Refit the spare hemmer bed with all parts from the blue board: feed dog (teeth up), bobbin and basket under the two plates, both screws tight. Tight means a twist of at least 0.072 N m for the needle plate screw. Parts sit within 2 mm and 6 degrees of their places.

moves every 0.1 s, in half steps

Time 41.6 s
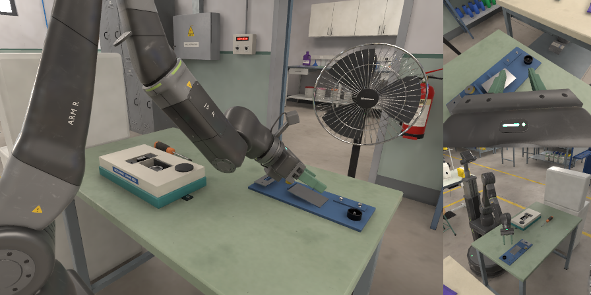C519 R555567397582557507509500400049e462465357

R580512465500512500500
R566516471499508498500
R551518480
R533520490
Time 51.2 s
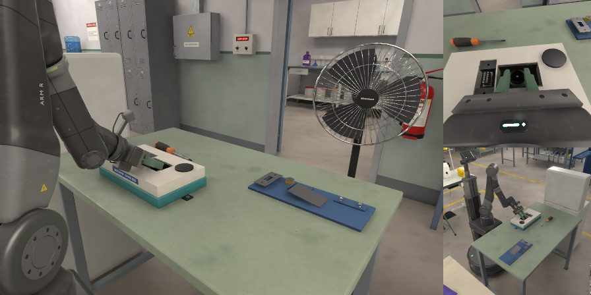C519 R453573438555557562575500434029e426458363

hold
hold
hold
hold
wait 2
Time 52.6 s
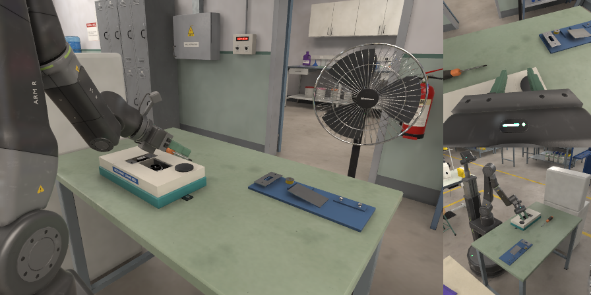C519 R473562438567557547558500418043e427457357

R580504498502538499500
R579504496499538498500
R577506495499538498500
R576506496500538500500
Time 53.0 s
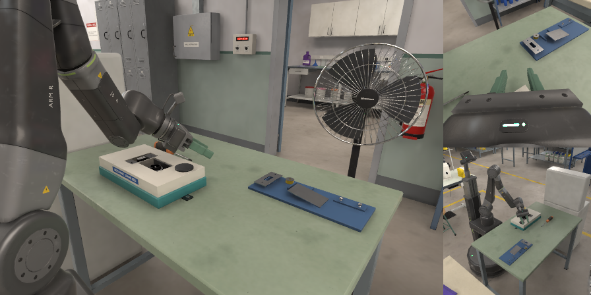C519 R492564437578557524530500404043e431460368

R577506495500538500500
R577506495499538498500
R576506496499538498500
R573506496500536497500
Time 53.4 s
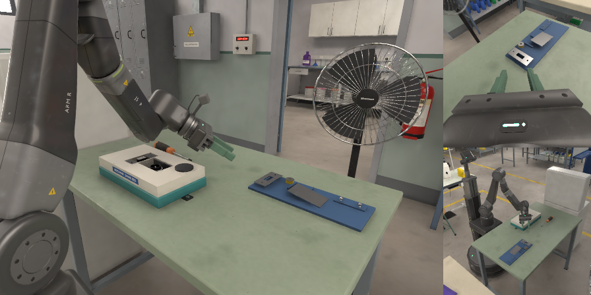C519 R509565436582557501502500400043e437465379

R575506495502536499500
R575506495500538500500
R573506496499538498500
R570508495499536498500
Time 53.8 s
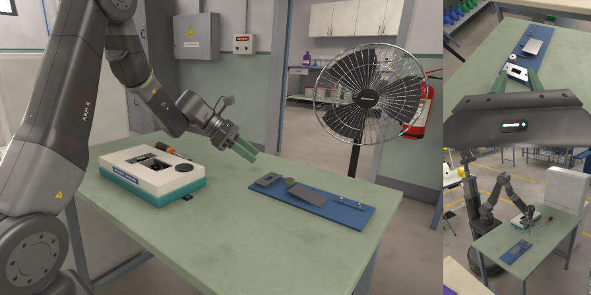C519 R526567436579557478474500404043e446472390

R572512494500534500500
R572514494500530500500
R562520494502522499500
R552524495502514499500
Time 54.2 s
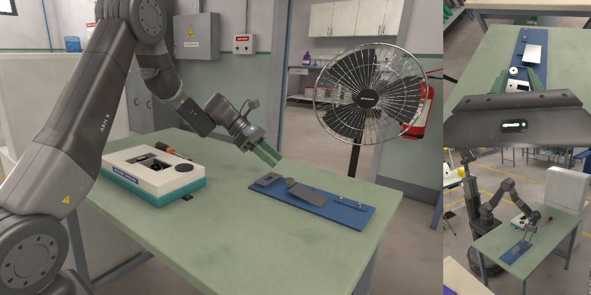C519 R541570435572557462453500412043e457482398

R533524494
R518524494
R506514495499500498500
hold
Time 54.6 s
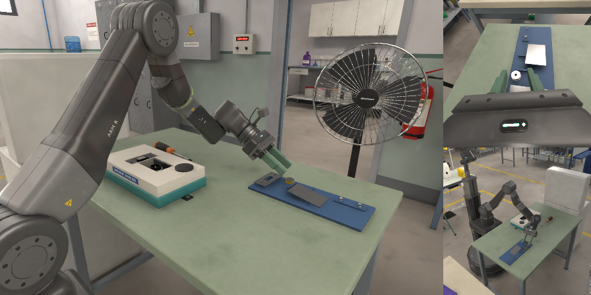C519 R546575434571557459450500413043e461486401

hold
hold
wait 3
R498498497
hold
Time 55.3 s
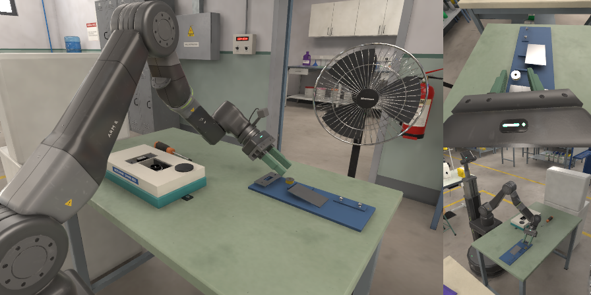C519 R546575434572557459450500413043e461486401

hold
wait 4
R512508499
R523518497
R519522495
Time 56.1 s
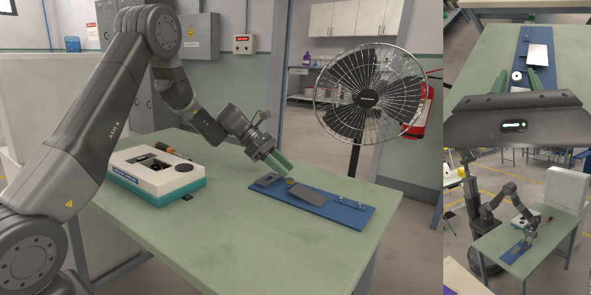C519 R548577434571557459450500413043e463487402

R509518495
R505514496
R505512496
hold
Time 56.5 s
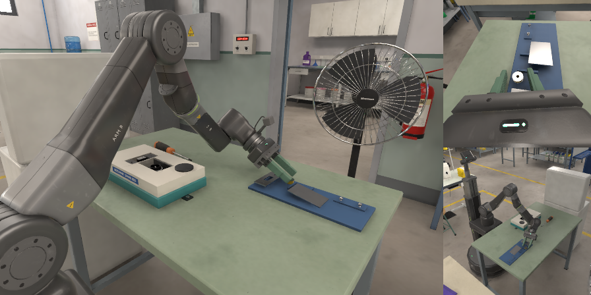C519 R550581433572557459450500413043e465490403

hold
R499498498500500500497
hold
hold
hold
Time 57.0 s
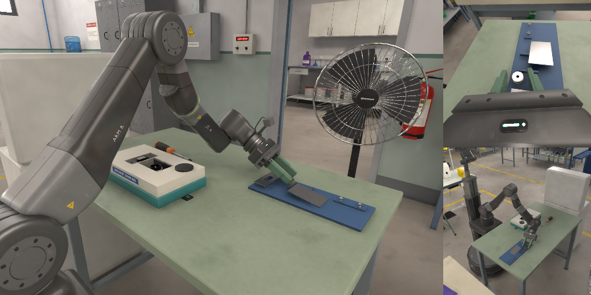C519 R550581433571557459450500413040e465490403

R499498498500500500497
hold
R499498498500500500497
hold
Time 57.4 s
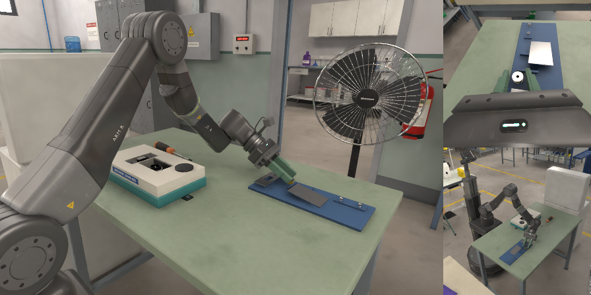C519 R550581433571557459450500413034e465490403

R499500498502500499497
hold
R499498498500500500497
hold
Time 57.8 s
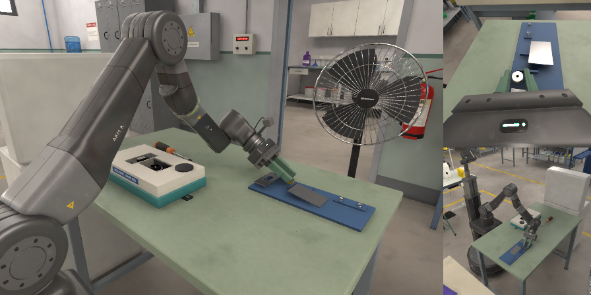C519 R550581433572557459450500413028e465490403

R499498498500500500497
hold
R499498498500500500497
hold
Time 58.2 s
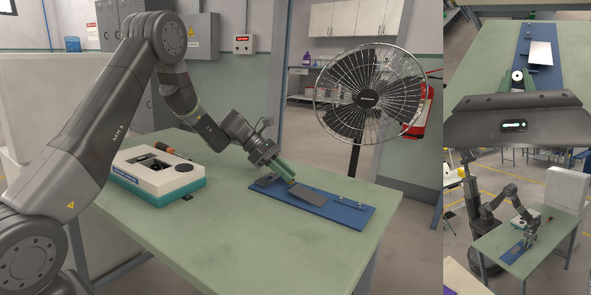C519 R550581433572557459450500413023e465490403

R500498497500500500497
hold
R499500498500500500497
R499500498500500500497
R500498500500500500497
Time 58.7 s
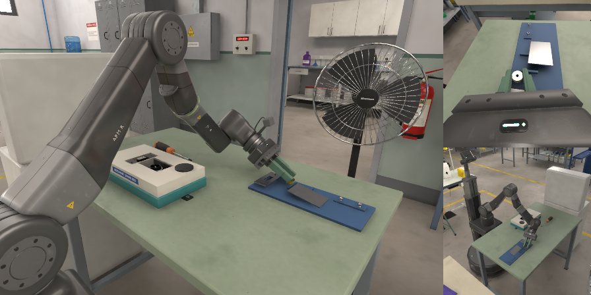C519 R550581433572557459450500413022e465490403

hold
R499498498500500500497
R499496498
R498476497
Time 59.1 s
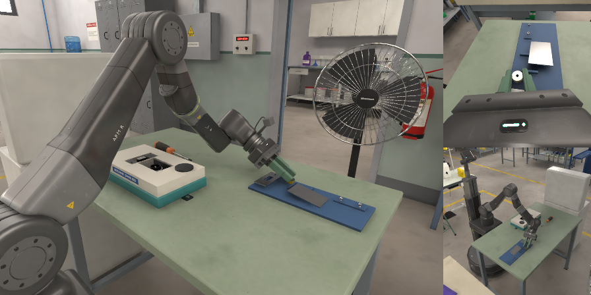C519 R550581433572557459450500413022e465490403

R492454499502498499500
R466442499502494499500
R438446498500486500500
R419456500500476500500
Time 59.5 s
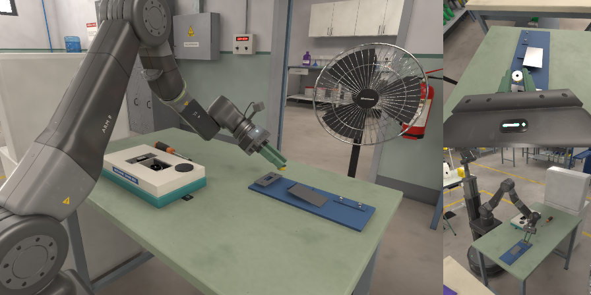C519 R543571433574556463455500411022e458481397

R410468502500470500500
R407478502500468500500
R407484502500466500500
R406488503500466503500
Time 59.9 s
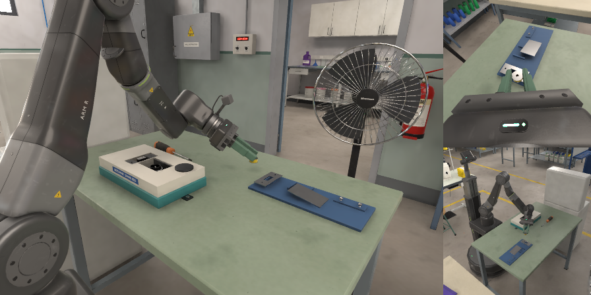C519 R523565434581556482478500402022e444470387

R406488503500466503500
R404486502500464500500
R403486503500464500500
R403488503501466502500
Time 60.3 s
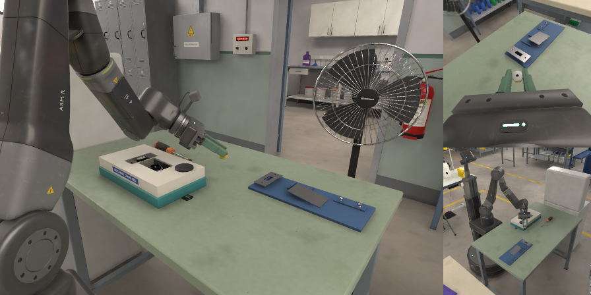C519 R499562435582556507508500400022e433462375

R404488504501466502500
R404488504500464500500
R403488503500464500500
R401490504500466500500
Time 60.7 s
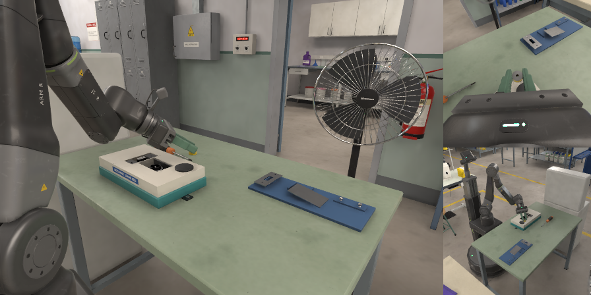C519 R478560436578556528534500406022e425458363

R401492504498466501500
R408498503500470503500
R418504503501476502500
R433514502500484500500
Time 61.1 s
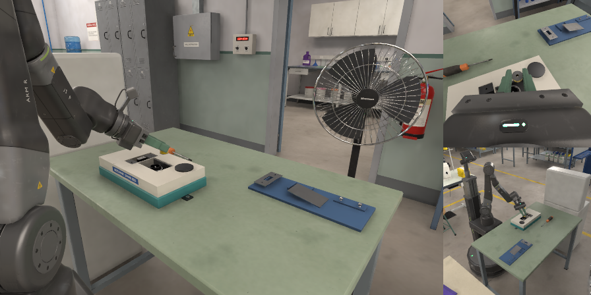C519 R458560436570556543553500415022e421456355

R450524501500492500500
R473528501
R490528500
hold
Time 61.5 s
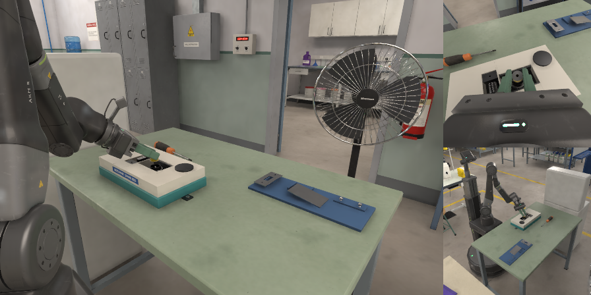C519 R453566436569556545554500416022e418457360

R500504500498498501500
hold
R502500499501500502500
hold
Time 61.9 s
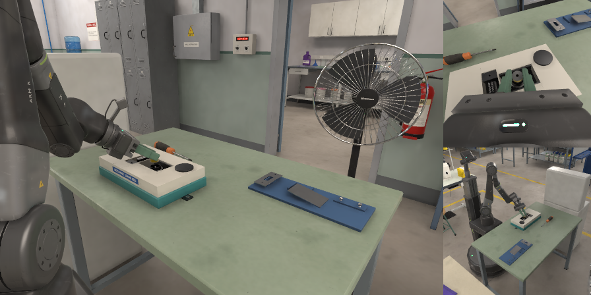C519 R453566436569557545555500416022e419457361

hold
hold
hold
hold
R501500502
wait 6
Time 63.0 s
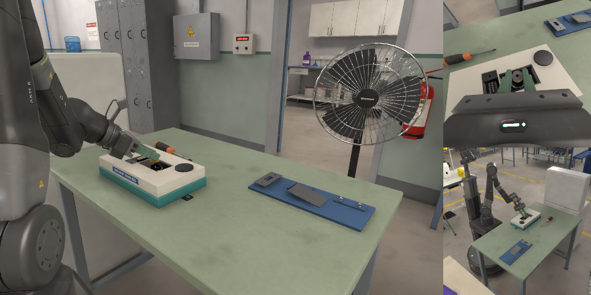C519 R453566437569557545555500416022e419457361

R502510499
R502522499
R502526499
R502520499
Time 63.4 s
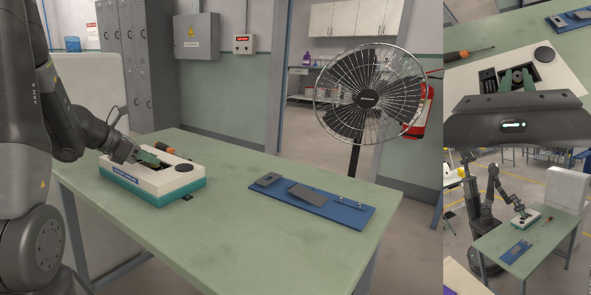C519 R453570437569557545555500416022e419458365

R500510497
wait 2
R502500499
hold
R500500500499500498509
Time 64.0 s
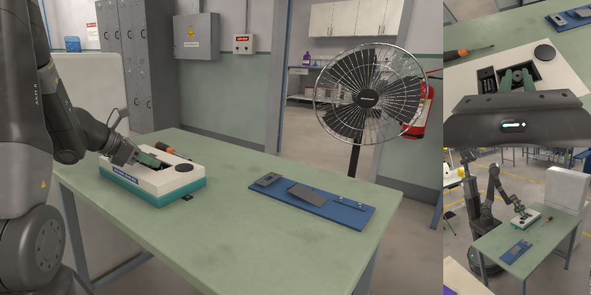C519 R453571437569557545555500416022e419459367

hold
hold
hold
hold
